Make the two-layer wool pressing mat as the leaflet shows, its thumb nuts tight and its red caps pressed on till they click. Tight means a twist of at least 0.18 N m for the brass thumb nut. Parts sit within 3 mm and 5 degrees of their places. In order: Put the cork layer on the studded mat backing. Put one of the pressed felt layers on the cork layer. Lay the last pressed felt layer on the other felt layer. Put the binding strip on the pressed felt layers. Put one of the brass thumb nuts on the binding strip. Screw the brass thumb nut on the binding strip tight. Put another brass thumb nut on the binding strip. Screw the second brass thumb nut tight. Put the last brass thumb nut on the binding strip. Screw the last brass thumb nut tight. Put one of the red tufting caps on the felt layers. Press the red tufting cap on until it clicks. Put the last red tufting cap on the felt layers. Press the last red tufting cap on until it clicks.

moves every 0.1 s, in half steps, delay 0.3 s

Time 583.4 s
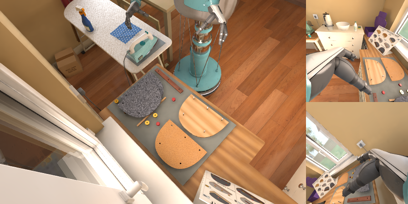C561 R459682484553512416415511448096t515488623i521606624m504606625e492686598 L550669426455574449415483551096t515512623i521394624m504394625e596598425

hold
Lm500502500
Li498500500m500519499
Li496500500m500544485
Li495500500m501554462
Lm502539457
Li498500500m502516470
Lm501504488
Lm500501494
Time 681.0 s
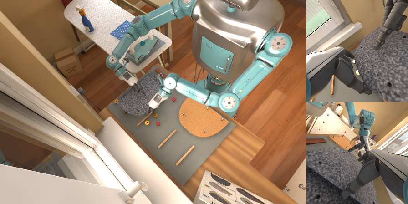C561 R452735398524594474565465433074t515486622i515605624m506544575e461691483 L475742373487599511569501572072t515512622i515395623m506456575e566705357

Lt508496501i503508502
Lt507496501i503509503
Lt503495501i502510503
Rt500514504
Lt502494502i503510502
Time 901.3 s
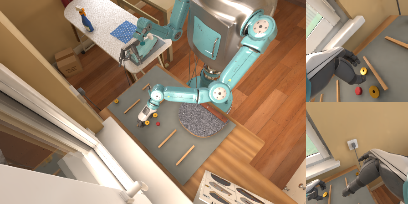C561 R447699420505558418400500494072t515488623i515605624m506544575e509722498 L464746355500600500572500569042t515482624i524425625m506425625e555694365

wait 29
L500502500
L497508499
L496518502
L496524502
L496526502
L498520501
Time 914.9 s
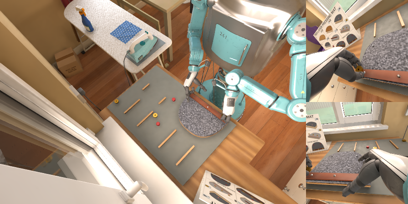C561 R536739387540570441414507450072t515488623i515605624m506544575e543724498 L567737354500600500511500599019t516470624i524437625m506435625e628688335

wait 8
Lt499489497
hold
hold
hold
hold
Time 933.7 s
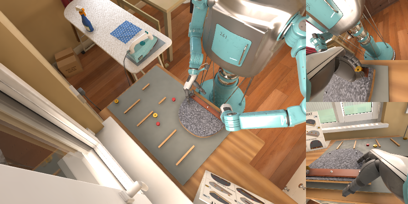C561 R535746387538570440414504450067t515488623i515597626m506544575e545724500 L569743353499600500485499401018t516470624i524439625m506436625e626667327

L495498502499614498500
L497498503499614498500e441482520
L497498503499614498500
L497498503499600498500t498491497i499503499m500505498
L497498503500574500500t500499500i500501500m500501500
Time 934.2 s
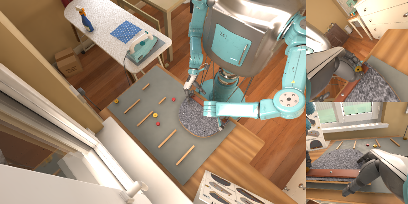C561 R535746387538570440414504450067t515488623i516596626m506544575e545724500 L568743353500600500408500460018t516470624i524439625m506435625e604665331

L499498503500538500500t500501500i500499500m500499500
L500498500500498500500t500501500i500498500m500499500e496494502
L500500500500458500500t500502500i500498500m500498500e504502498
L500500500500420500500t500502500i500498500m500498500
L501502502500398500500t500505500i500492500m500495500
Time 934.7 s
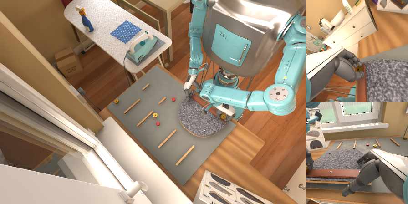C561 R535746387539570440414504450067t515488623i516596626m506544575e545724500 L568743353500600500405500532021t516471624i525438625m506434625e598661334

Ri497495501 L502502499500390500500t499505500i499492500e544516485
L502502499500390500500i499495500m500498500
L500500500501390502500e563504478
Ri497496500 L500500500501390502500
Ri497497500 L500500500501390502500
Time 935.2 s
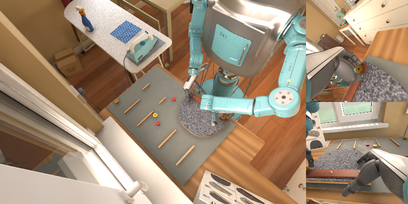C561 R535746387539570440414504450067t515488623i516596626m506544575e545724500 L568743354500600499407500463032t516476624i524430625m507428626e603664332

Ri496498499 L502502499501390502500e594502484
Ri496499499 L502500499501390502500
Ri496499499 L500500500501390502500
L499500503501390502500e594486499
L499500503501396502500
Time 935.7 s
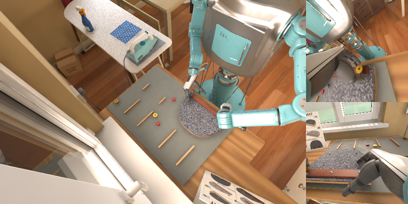C561 R535746387539570440414504450067t515488623i516596626m506544575e545724500 L568743354500600499482499402034t515477624i524428625m507428626e623666327

L498500501499412503500
Ri497497501 L500502500499424503500
Ri497496501 L499500503501430502500
L500500504503432501500e537508510
L499500503501432502500e540532517
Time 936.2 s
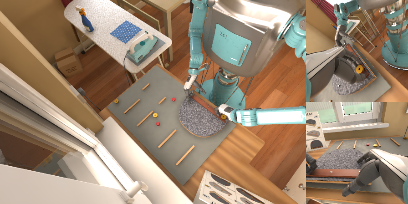C561 R536746387539570440414504450067t515488623i516597625m506544575e545724500 L568743354501600499569499427034t515477624i524428625m507428626e645663327

L498500501500430500500e541550523
Ri496497500 L497500499500420500500e532560527
L498502496498410501500
Ri496498500 L497500497499400503500
L495498498499392503500
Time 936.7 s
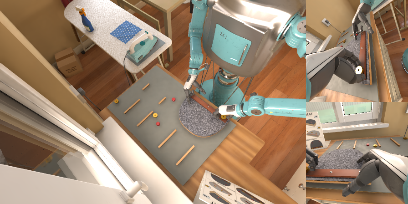C561 R536746387539570440414504450067t515488623i516596626m506544575e545724500 L568743354501600500598499482034t515477624i524428625m507428626e655667330

L497498497498388501500
Ri496498499 L497500497498388501500e419582525
Ri496499499 L497502499497408499500e419562521
L500502500497436499500
L500500500499466498500
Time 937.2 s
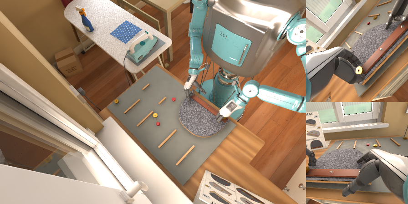C561 R536746387539570440414504450067t515488623i516597626m506544575e545724500 L568743354500600501575500566034t515477624i524428625m507428626e651685336

Ri496498500 L500502500499486498500
Ri496497500 L498502501
hold
Ri496496500
hold
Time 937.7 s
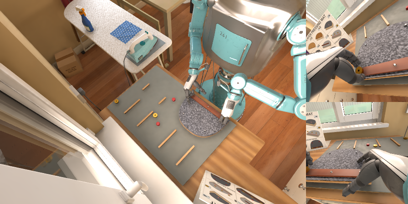C561 R536746387539570440414504450068t515488623i516597625m506544575e545724500 L567742354499600500532500595034t515477624i524428625m507428626e639695340

Ri496495501
hold
Ri496494501
hold
Ri496495500
Ri496496500
hold
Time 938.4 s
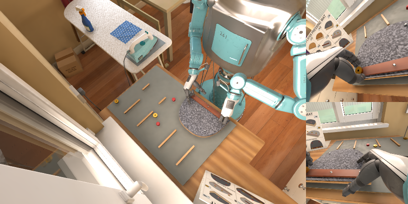C561 R535746387539570440414504450067t515488623i516596626m506544575e545724500 L567743354500600499533501595034t515477624i524428625m507428626e639695340

Ri496497500
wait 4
Ri496498500
hold
hold
Lt500495500i500505500m500506500
Li500510500m500511500
Ri496499499 Li500507500m500506500
Lt500501500i500505500m500505499
Lt500495499i500501499
Lt501487497i499504498m499506497
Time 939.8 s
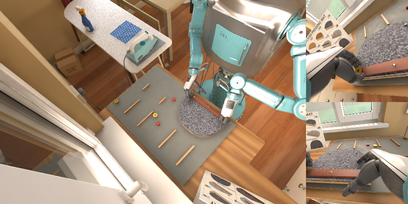C561 R536746387539570440414504450067t515488623i516596626m506544575e545724500 L567743354500600499533501595024t515474624i524435626m507436626e639695340

Lt502480494i499507497m499509496
Ri496497500 Lt501482495
Lm500511496
Ri496496501 Lt500489497i499502500m500508497
L499500498500508500500
Ri496495501 L499500498500522500500
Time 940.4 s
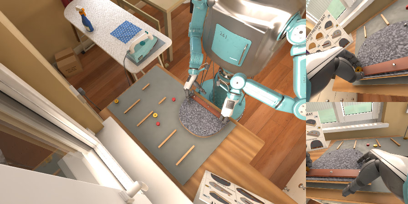C561 R536746387539570440414504449067t515488623i516597625m506544575e545724500 L567743354500600500533501595018t516471624i523440624m506436625e639695340

Ri496496500 L500502500500546500500e537462479
L500502500502578499500
Ri496497500 L500502500501602497500t499488497i500503499
Ri496498500 L500502500502612499500t498486496i500504499m500508497
L502502499502610499500t498484495m500509496
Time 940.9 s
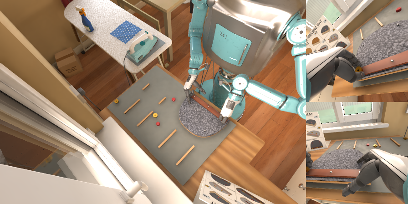C561 R536746387539570440414504450067t515488623i515596626m506544575e545724500 L567743354500600499548501588018t517471624i523440624m506437625e642691338

Ri496498499 L502502499502602499500t498483495i499505499
Ri496499499 L501502497503594501500e502440479
L501502497503584501500
L498502496501574502500
Ri496498500 L498502495500570500500
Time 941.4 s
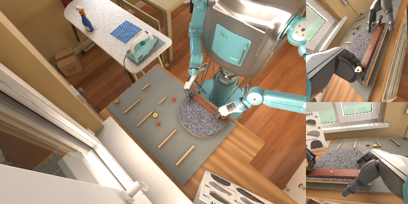C561 R536746387539570440414504449067t515488623i516596626m506544575e545724500 L568743355501600499599499512017t517471624i523441624m506437625e657674333

L498502495500572500500
Ri496497500 L498502495500576500500
Ri496496500 L497500497502580499500
L497500497502590499500
L495502498502604499500t497483495e413512493
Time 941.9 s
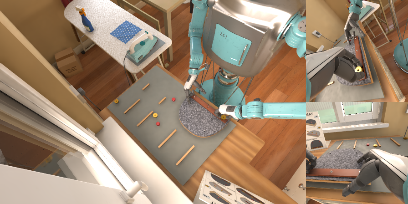C561 R536746387539570440414504449067t515488623i516597626m506544575e545724500 L568743354500600499584499446017t517471624i523441625m506437625e651665328

Ri496495501 L496500500502612499500
L496500500499612498500
Ri497495501 L494500501499612498500e397506509
L494500501499614498500
L495500502501614497500e407496518
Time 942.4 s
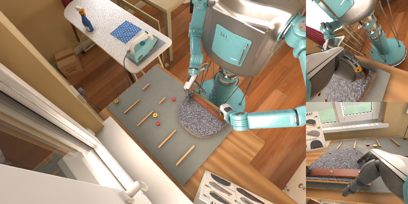C561 R536746387539570440414504450067t515488623i515596626m506544575e545724500 L569743354500600500515500401018t517471624i523440625m506437625e634667327

Ri497496500 L493500503502614499500e412486520
Ri497497500 L493500503502614499500t496483495i500505498m500509498e424482521
L494500505499612498500e437484520
L496500506499612498500e447486519
Ri497498500 L496500506499610498500t496487496i499504498m499508497
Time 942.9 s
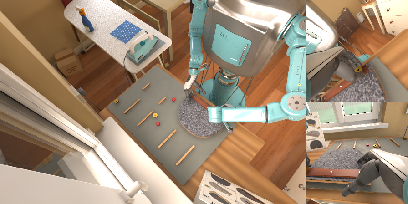C561 R535746387538570440414504450067t515488623i515596626m506544575e545724500 L569743353500600500424499435018t517471624i523440625m506437625e610667330

L496500506499588498500t499495499i499502500m500503499
L497500503499558498500t501501500i500499500m500500499
L499500503500516500500t501501500i500499500m500499500
Ri497498500 L498500501500478500500t500502500i500498500m500499500
L500500500500438500500t499502500i500498500m500498500e511508495
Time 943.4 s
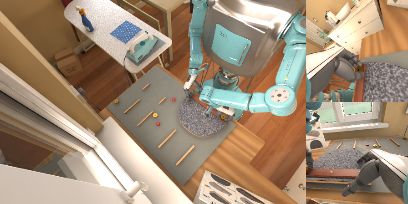C561 R535746387539570440414504450067t515488623i515597626m506544575e545724500 L568743353500600499403500523018t516471624i524440625m507435626e599663334

L500502500500408500500t499505500i500494500m500495499
L500502500501392502500i500491500m500493499
L502500499501388502500t499503500m500495499e549512482
L502500499500390500500t499502500i500497500m500499500
Ri496498500 L500500500500390500500
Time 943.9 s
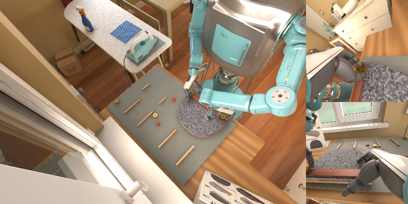C561 R535746387539570440414504450067t515488623i516597626m506544575e545724500 L568743354500600499400500493026t517474624i524435625m507432626e601665333

L500502500501390502500e579504480
L500502500501390502500
Ri496499499 L501502502501390502500
L501500502501390502500e600494492
L500500500501390502500
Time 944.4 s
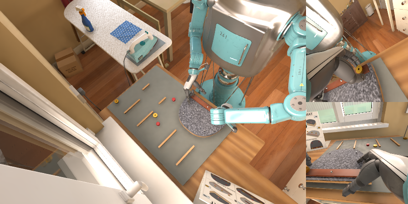C561 R536746387539570440414504450068t515488623i515597626m506544575e545724500 L568743354500600499453499412035t516478624i524429625m507428625e617667328

L500500500501390502500
Ri497497500 L501502502501402502500e574480504
Ri497496501 L501500502499418503500
Ri497495501 L498500501499426503500
L499500503501428502500e540504511
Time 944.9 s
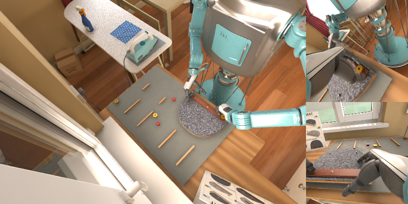C561 R536746387539570440414504450068t515488623i516598625m506544575e545724500 L568743354501600499550499414035t516478624i524429625m507428625e641666327

Ri497495501 L499500503501430502500e543530518
L497500503501430502500e541546523
Ri496495500 L498500501500422500500e535558528
L498500496500412500500
Ri496496500 L496500495498402501500
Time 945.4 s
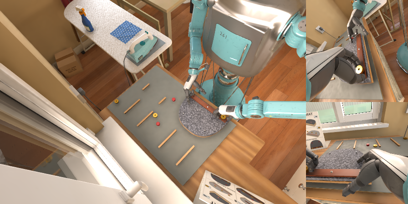C561 R536746387539570440414504450067t515488623i516597626m506544575e545724500 L568743354500600499594499466035t516478624i524429625m507428625e653665329

L494500496497394503500
L497500497499388503500
L499500498498386501500
L500500500497400499500e417574526
L498500501499428498500
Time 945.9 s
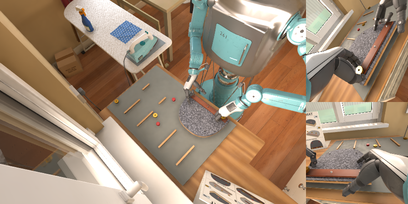C561 R535746387539570440414504450067t515488623i516596626m506544575e545724500 L568743354500600500589500545035t516478624i524429625m507428625e655681335

L498500501499456498500
L500502500
hold
L500502500499500498500
hold
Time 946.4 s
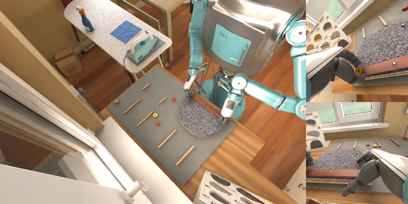C561 R535746387539570440414504450067t515488623i516596626m506544575e545724500 L567743354499600500534500594035t516478624i524429625m507428625e640697341

Ri496497500
hold
hold
hold
Ri496498500
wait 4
Ri496499500
hold
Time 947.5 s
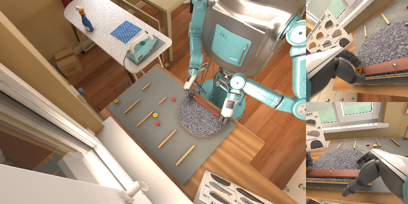C561 R536746387539570440414504450067t515488623i516596626m506544575e545724500 L567743354500600500532500595035t516478624i524429625m507428625e639698342

Ri496499499
Ri496500499
Ri496500499
Lt500497500i500502500m500503500
Lt500492500i500507500m500509500
Lt500498500i500502501m500502500
Lt500494499i499502500m499502499
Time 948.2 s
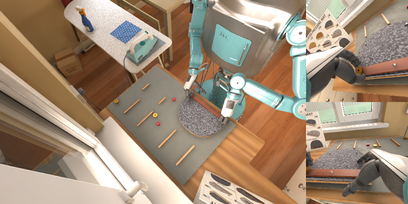C561 R536746387539570440414504449067t515488623i516597626m506544575e545724500 L568743354500600500532500595034t516478624i524429625m507428625e639698342

Lt500489497i499503499m499504498
Ri496498500 Lt501482495i499507498m499508497
Li499506498
Lt501484495i499506498m500508497
Ri496497500 Lm500509497
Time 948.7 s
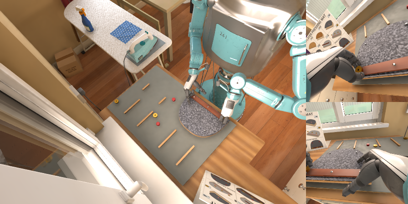C561 R536746387539570440414504449068t515488623i516598626m506544575e545724500 L568743354500600500532500595021t516471623i523435625m506435624e639698342

hold
L499500498500502500500
L499500498500516500500t500484495
L499502498500536500500e527470481
Ri496497500 L500502500500568500500
L500502500502594499500
L500502500502608499500
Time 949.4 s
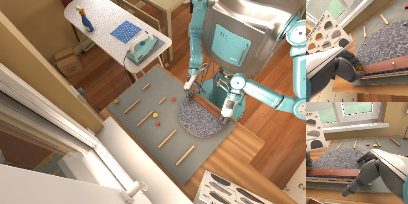C561 R536746387539570440414504449067t515488623i516597626m506544575e545724500 L567743354500600499536501593018t516469623i523437624m506435625e640697341

Ri496496500 L500502500502612499500
L500502500502606499500e535426480
L500502500502598499500
L498502501503588501500e489440476
Ri497495501 L498502501503576501500e470438472
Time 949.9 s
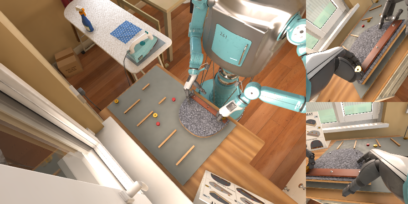C561 R536746387539570440414504449067t515488623i516597626m506544575e545724500 L568743354501600499592499538018t516469623i523438624m506435624e656680335

L497500499503568501500
L497500499502568499500
L497502499502570499500
L496502500502572499500e453494488
Ri496496500 L496500500502576499500
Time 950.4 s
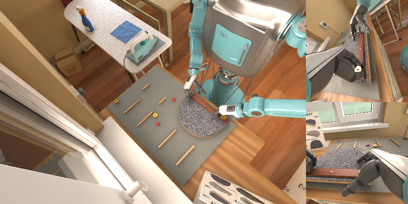C561 R536746387539570440414504450067t515488623i516597626m506544575e545724500 L568743354501600499593499464018t516470623i523438624m506435624e653664329

L496500500502590499500
Ri496497500 L496500502502606499500e417516496
L496500502502612499500t497483495i500504500
L495500502502614499500e397506505
L495500502502614499500
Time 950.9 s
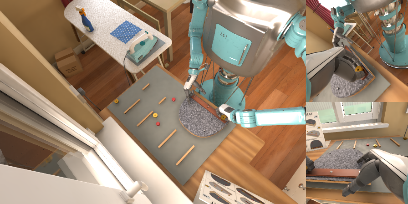C561 R536746387539570440414504450067t515488623i516597626m506544575e545724500 L569743353501600499550499413018t517470624i523438624m506436624e641664326

L495500502500614500500
Ri496497500 L495500504499612498500e411496520
L495500504499612498500
Ri496498500 L495500504501614497500e427488522
L497500503501614497500
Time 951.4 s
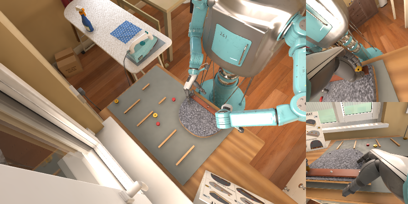C561 R536746387539570440414504450067t515488623i516597626m506544575e545724500 L568743353499600500453499412018t517470624i524438625m506436624e617666328

L497500503499614498500
L497500503499606498500t497488497i499503499m500506498e463482515
Ri496498499 L499500503499582498500t500497499i500501499m500502499
Ri496499499 L498500501499550498500t501501500i500499500m500500499
L500500500500508500500t501501500i500499500m500499500
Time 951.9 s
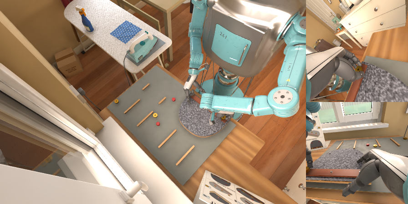C561 R536746387539570440414504450067t515488623i515597626m506544575e545724500 L568743353500600500400500494018t516469624i524438625m506435625e600664333

Ri496498500 L500500500500470500500t500502500i500498500m500498500
L500502500500432500500t500502500i500497500m500498500
Ri496497500 L500502500500404500500t499505500i500494500m500495500e526514490
Ri496496500 L502500499501392502500t499505500m500496500
L502500499501390502500t499504500i500496500
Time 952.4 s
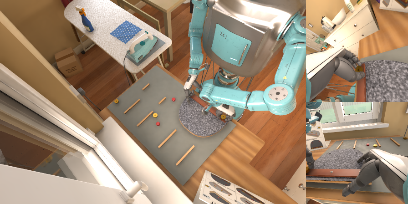C561 R536746387539570440414504450068t515488623i515598625m506544575e545724500 L568743353500600499403500523022t517472624i524436625m506433625e598662334

Ri497496501 L500502500500390500500t499502500e559510480
Ri497495501 L500502500500390500500t499501500
L500500500501390502500
L501500502501390502500e588500482
L501500502501392502500
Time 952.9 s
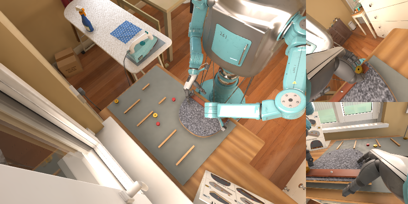C561 R536746387539570440414504450067t515488623i515597626m506544575e545724500 L568743354500600499424500435033t516477624i524429625m506428625e609666330

L500502500501392502500
L500502500501390502500e596488499
L500500500501394502500
L499500503499406503500
L499502503499420503500
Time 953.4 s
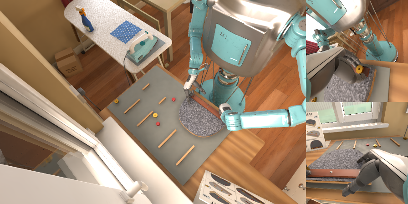C561 R535746387539570440414504450067t515488623i516596626m506544575e545724500 L568743354501600499514499401034t516477624i524429625m506428625e632666326

L498500501501428502500
Ri496497500 L499500503501430502500
L500500504501432502500e542526516
L499500503501434502500e543548522
L499502498500424500500e536558527
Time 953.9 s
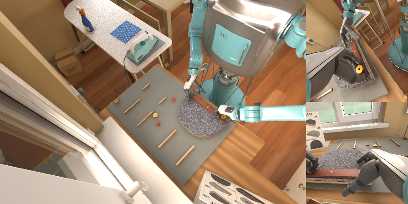C561 R535746387539570440414504450067t515488623i516596626m506544575e545724500 L568743354501600499583499444034t516477624i524429625m506428625e648662327

L497500497500414500500
Ri496498500 L497498497498404501500
L497500497498396501500
L497500497499390503500
L497500497498390501500
